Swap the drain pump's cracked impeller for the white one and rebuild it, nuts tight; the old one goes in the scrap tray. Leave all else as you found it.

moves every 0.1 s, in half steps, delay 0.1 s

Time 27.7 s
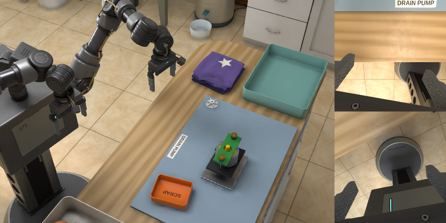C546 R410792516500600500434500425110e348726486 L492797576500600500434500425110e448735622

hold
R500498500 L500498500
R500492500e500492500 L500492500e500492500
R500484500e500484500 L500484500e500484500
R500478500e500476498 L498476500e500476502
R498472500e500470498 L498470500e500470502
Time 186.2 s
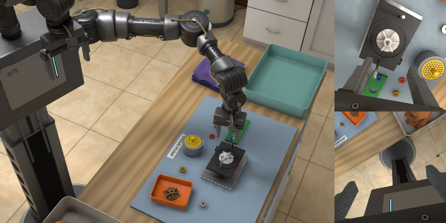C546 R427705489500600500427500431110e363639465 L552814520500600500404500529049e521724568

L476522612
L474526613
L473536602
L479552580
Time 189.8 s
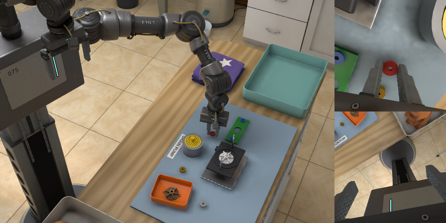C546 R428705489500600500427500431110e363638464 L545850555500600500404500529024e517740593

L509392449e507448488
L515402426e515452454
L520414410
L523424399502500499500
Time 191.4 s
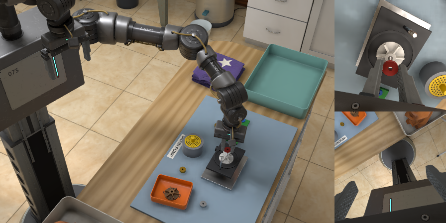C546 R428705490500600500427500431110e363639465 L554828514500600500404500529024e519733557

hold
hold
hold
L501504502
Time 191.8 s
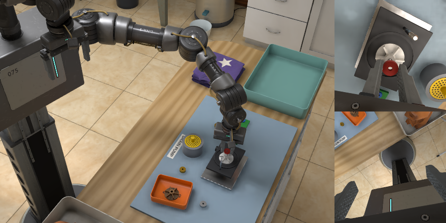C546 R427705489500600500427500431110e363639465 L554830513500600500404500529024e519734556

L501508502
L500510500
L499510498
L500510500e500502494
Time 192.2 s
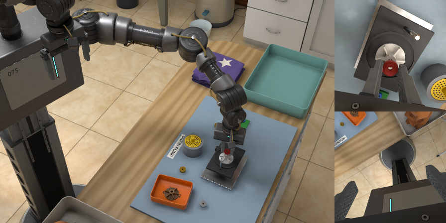C546 R427705489500600500427500431110e363639465 L554831514500600500404500529024e519735556

L500510500e497498497
L500510500
L500510500
L500512500
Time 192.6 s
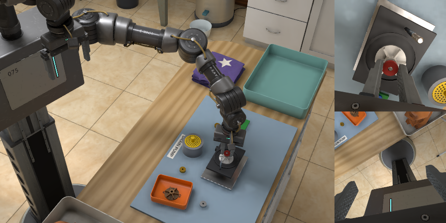C546 R427705489500600500427500431110e363638465 L554833513500600500404500529024e519735555

L500512500
L500512500
L500508500
hold
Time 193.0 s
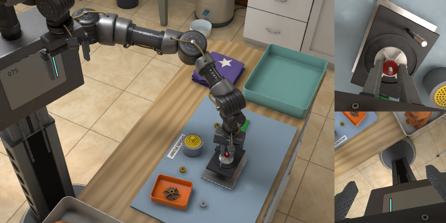C546 R427705489500600500427500431110e363639465 L554836513500600500404500529024e519737554

L500500500
hold
hold
hold
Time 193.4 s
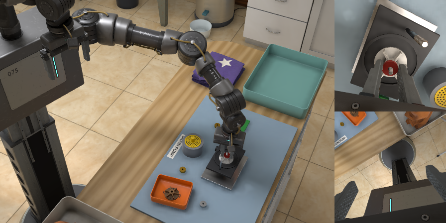C546 R427705489500600500427500431110e363639465 L554836513500600500404500529024e519737554

hold
hold
L498500501500500500512
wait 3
L500492500
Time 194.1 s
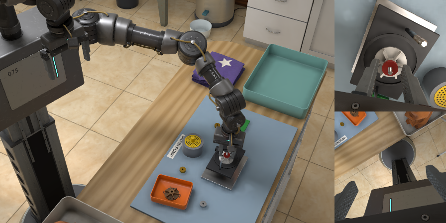C546 R427705489500600500427500431110e363639465 L554836514500600500404500529036e519737554

L500480500500498500500
L500458500500492500500
L500432500500488500500
L499410496500484500500
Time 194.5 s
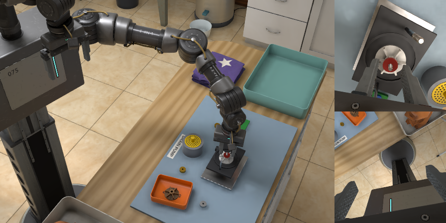C546 R427705489500600500427500431110e363639465 L554832513500600500404500526036e519735556

L493406490500480500500
L482424474500476500504e499450496
L470458451500474500500e492464469
L458492425501472502500
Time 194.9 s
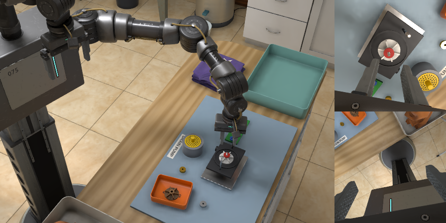C546 R427705490500600500427500431110e363638465 L553814511500600500401500513040e520724558

L448520407501472502500
L441534397500470500500
L441540397500470500500
L442542401500470500500
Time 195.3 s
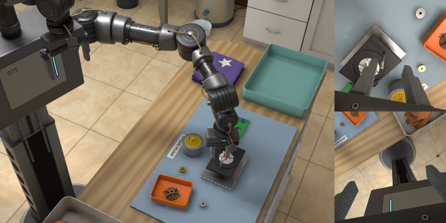C546 R427705489500600500427500431110e363638464 L543816493500600500400500492040e517726544

L445548408500470500500
L453560422500472500500
L470574451500478500500
L486584475499484498500
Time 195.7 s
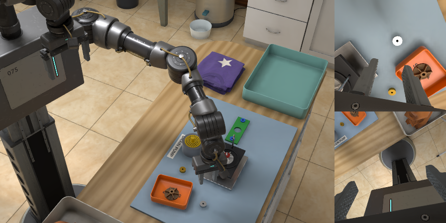C546 R427705489500600500427500431110e363638464 L531826474499600500404500471040e508735526

L495588491499488498500
L499578498499492498500e472552477
L501556502498496501500e482536483
L502532499498498501500
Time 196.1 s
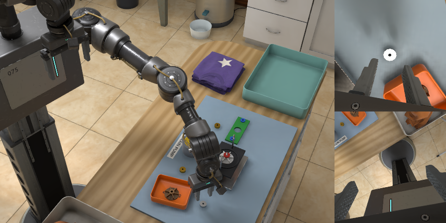C546 R428705489500600500427500431110e363639465 L530845471500600501408500461040e500749517

L499514498
L500504500
hold
hold
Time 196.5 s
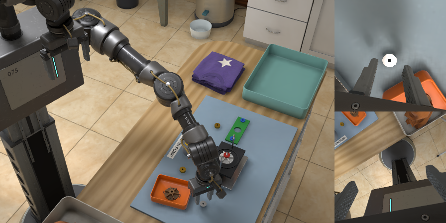C546 R427705489500600500427500431110e363638465 L529848471500600500408500461040e499751516

L500508500
L502516499
L499530498
L499536498
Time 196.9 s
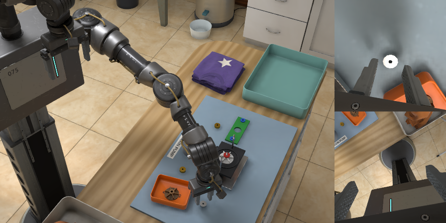C546 R427705490500600500427500431110e363638465 L530850471500600500408500461040e498752515

L500532500
L500522500
hold
L500504500
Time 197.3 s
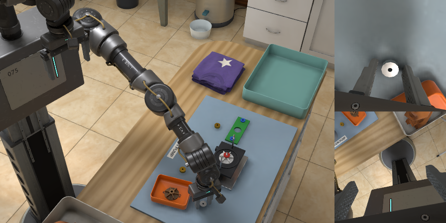C546 R427705489500600500427500431110e363638465 L530856471499600500408499461040e491758511

hold
L500500500501500497480
hold
L500498500500500500500
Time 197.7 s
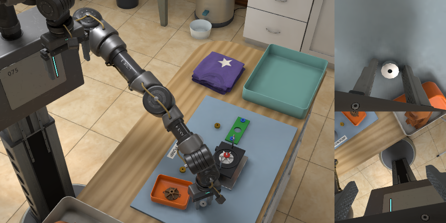C546 R427705489500600500427500431110e363638465 L530857471500600500408500461037e490759511

hold
hold
L500500500500500500493
L500500500500500500504
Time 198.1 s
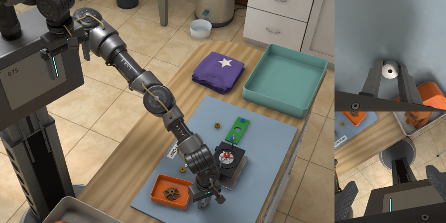C546 R427705489500600500427500431110e363638465 L530857471500600500408500461025e491759511

hold
hold
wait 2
L500488500500496500500
L500472500500492500500
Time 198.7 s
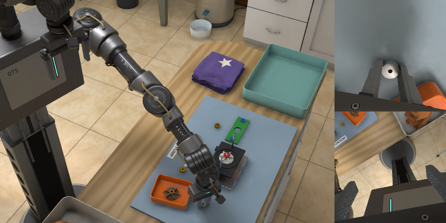C546 R427705489500600500427500431110e363638465 L530857471500600500408500461025e491758511

L501444502500486500500
L502420506500480500500
L509396514500470500500
L515388529501464502500e559426561
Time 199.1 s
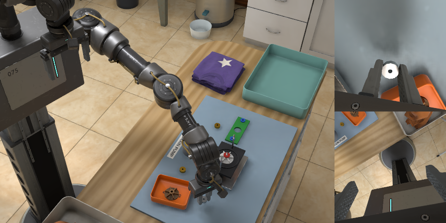C546 R427705489500600500427500431110e363638465 L530846471501600500412501452025e499751517

L525392547501460502500e555418569
L534404563501458502500e550412573
L544422581501456502500e542422581
L550436594501454502500e537434585
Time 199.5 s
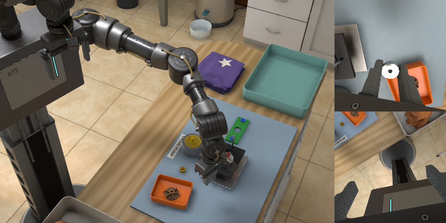C546 R427705489500600500427500431110e363639465 L535825479501600500428500430025e511734531

L553446599500456500500e534452590
L553454597500458500500e524464585
L551460591500460500500e517464574
L544472581500462500500
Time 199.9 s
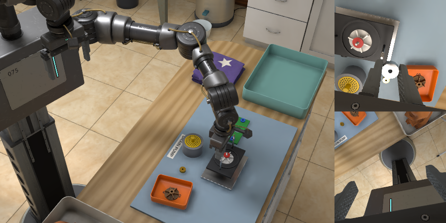C546 R427705490500600500427500431110e363639465 L546813499500600500454500411025e518723550

L533504561500468500500
L522538539502474499500
L512566519502478499500
L506578506500482500500
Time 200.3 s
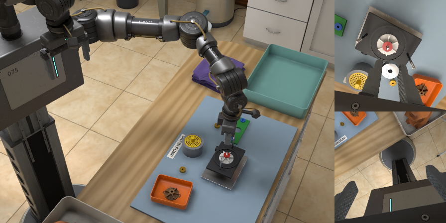C546 R427705490500600500427500431110e363639465 L553813513500600500476500403025e520723559

L500568500500488500500
L499548498500494500500
L497530499
L498520501
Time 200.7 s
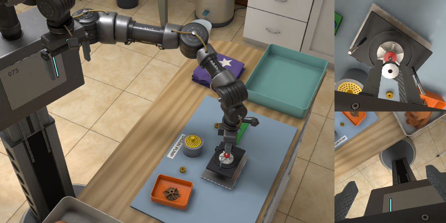C546 R428705489500600500427500431110e363639465 L554826513500600500486500401025e520732557

L500510500
L500504500
hold
hold
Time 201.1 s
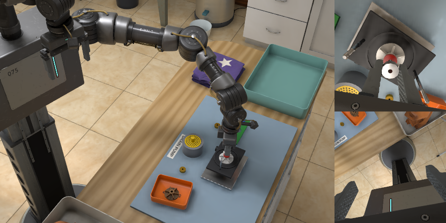C546 R427705489500600500427500431110e363639465 L554829513500600500486500401025e519734556

hold
hold
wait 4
L498504501500498500500
L498508501
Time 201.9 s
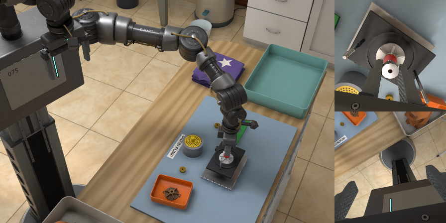C546 R427705489500600500427500431110e363639465 L554829513500600500486500401025e519734556

L500512500
L499512498
L499510498
L500510500
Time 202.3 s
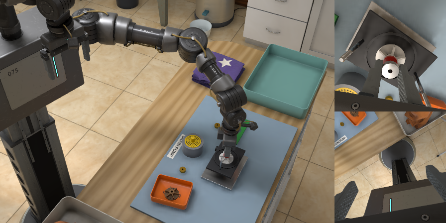C546 R427705489500600500427500431110e363639465 L554832513500600500487500401025e519735556

L501510502
L498508501
L500500500
hold
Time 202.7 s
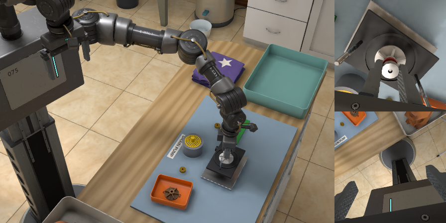C546 R427705489500600500427500431110e363639465 L554833513500600500487500401025e519736555

hold
hold
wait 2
L500500500500508500500
L500500500500548500500
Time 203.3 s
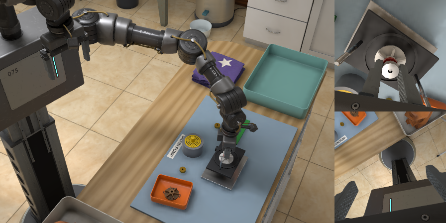C546 R427705489500600500427500431110e363639465 L554833513500600500486500401025e519736555

L500502500500590500500
L498502501500612500500
L498502501500612500500
L498502501500586500500
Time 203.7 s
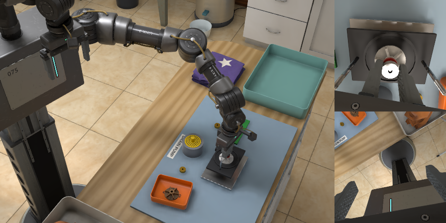C546 R427705489500600500427500431110e363639465 L554833513500600500430500428025e519734555

L498502501500558500500
L498502501500542500500
L498502501500538500500
L498502501500538500500
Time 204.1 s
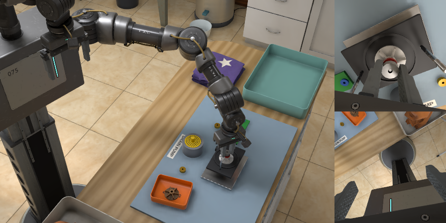C546 R427705489500600500427500431110e363639465 L554833513500600500407500463025e519732554

L498502501500544500500e501504502
L498502501501570502500
L498502501501598502500e501504496
L498502501500614500500e501504502
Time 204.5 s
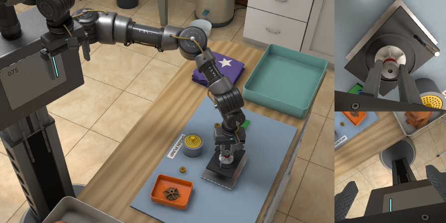C546 R427705489500600500427500431110e363638464 L554833513500600500400500505025e519732554

L498502501500612500500e502506501
L498502501500586500500
L498502501500560500500
L498502501500544500500
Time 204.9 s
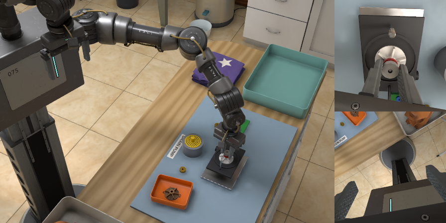C546 R427705489500600500427500431110e363639465 L554833513500600500426500568025e519732554

L498502501500538500500e502508501
L498502501500538500500
L498502501500544500500
L498502501502570499500e499502496
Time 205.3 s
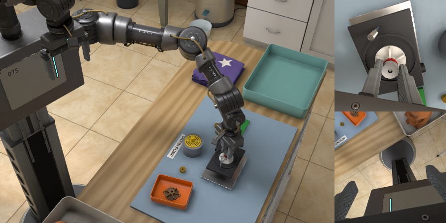C546 R427705489500600500427500431110e363639465 L554833513500600500453500588025e519732554

L498502501500598500500e502506499
L498502501501612502500e499504498
L498502501501618502500e498502499
L498502501500618500500e502502499
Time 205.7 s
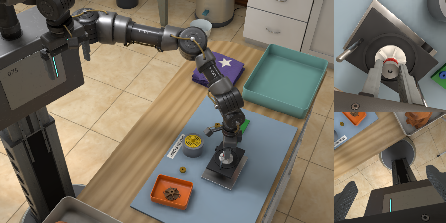C546 R427705489500600500427500431110e363638464 L554833513500600500516500599025e519732554

L498502501500618500500e500500500
L498502501500618500500e502502499
L498502501500614500500
L498502501500586500500e502502499
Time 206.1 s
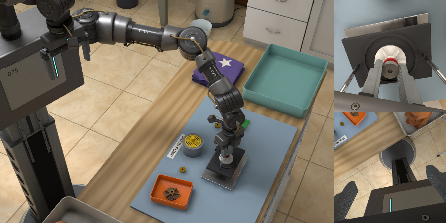C546 R427705489500600500427500431110e363639465 L554833513500600500585500553025e519732554

L500502500500558500500
L500502500500542500500
L500502500500538500500
L500502500500538500500e502506499
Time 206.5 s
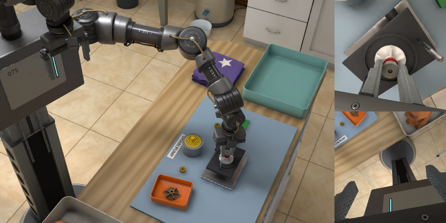C546 R427705489500600500427500431110e363639465 L554834513500600500599500513025e519732554

L500502500500544500500
L500502500500570500500e499508504
L500502500500598500500
L500502500500614500500
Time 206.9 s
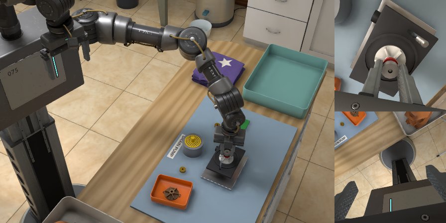C546 R427705489500600500427500431110e363639464 L554834513500600500596500471025e519732554

L500500500500610500500
L500500500500570500500
L500500500500528500500
hold
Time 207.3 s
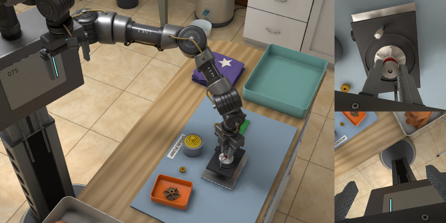C546 R427705489500600500427500431110e363639465 L554834513500600500561500421025e519729552

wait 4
L500502500
hold
hold
L500502500500452500510
L500502500500404500508
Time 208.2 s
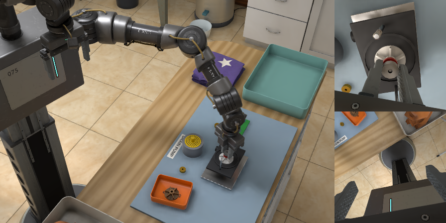C546 R427705489500600500427500431110e363639465 L554834513500600500561500421025e519729552

L500502500500382500500
L500502500500380500500
L500500500500378500500
L500498500500380500500
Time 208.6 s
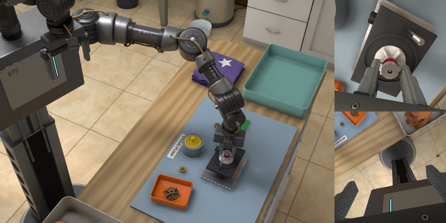C546 R427705489500600500427500431110e363639465 L554834513500600500599500484033e519734554

L500498500500380500500
L499500498500382500500
L500500500500380500500
L498500501500380500500
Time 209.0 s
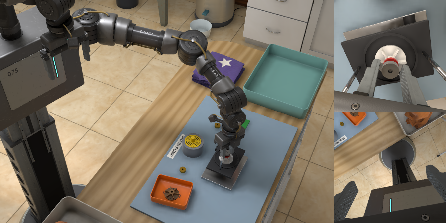C546 R427705489500600500427500431110e363639465 L554834513500600500576500564033e519738556

L500500500500380500500
L500500500500382500500
L498500501502380499500e497508499
L500500500502380499500
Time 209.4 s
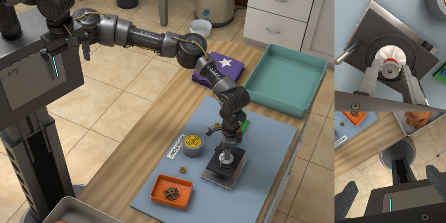C546 R427705489500600500427500431110e363639465 L554834513500600500501500600033e518743557

L499500498500380500500e499500498
L499500498500380500500e498494501
L500498500500380500500
L498498501500382500500e500502500
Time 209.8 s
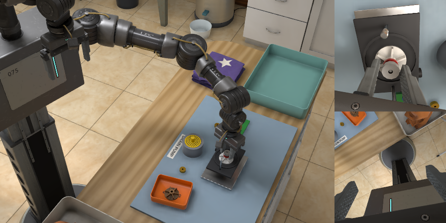C546 R427705489500600500427500431110e363639465 L554834513500600500424500565033e518743556

L498500501500380500500e501496502
L500500500499380498500
L500500500500380500500e500500500
L500500500500378500500e499496498
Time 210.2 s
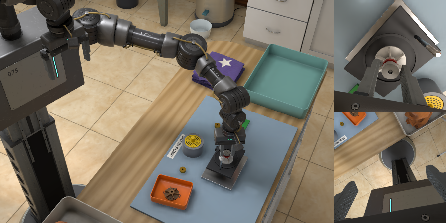C546 R427705489500600500427500431110e363639465 L554834513500600500401500486033e518743557

L499498498500380500500
L498500499500380500500e499502498
L500500500500380500500
L500498500500396500486
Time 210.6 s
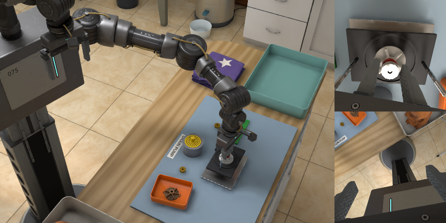C546 R427705489500600500427500431110e363638464 L554834513500600500456500410033e518743556

L499500502500476500500
L500500500500566500500e502484499
L500500500500614500500
L500500500500626500500
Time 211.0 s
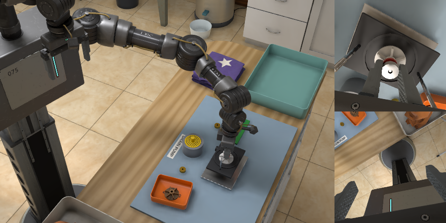C546 R427705490500600500427500431110e363638464 L554834513500600500466500406024e518743556

L500500500500624500491
L500500500500624500500
L500500500500624500500e504478493
L500500500500626500500
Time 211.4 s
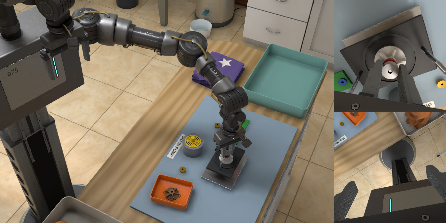C546 R427705489500600500427500431110e363639464 L554834513500600500405500468024e519739556

L500500500500624500500
L500500500500624500500
L500500500500622500500
L500500500502624499500
